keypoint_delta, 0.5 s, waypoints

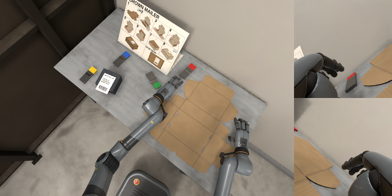R 502 983 138, 16 84 52, 25 -54 80, 96, tips 18 -7 122, 29 106 123, 6 107 125, -18 107 121. L 175 976 380, 41 79 46, -54 61 -58, 96, tips 17 13 122, 29 -106 123, 6 -107 125, -18 -107 121. Base. Camera 1827, 1 95 31, 100 -1 0

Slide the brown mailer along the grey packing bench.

R478504484495501484493513493t499499500i500500500m500500500r500500500 L501505462485504483496519489t502505498i500500500m500500500 B500500500
